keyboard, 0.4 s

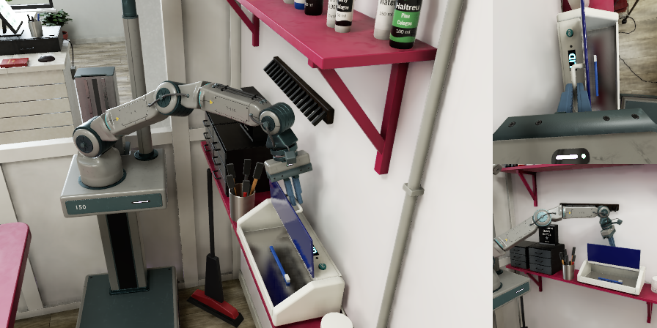R 136 699 1006, 25 94 -22, -95 19 -25, 7. Camera 944, 0 51 86, 100 -1 0

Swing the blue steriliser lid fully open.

> d1 f1 w1 z15
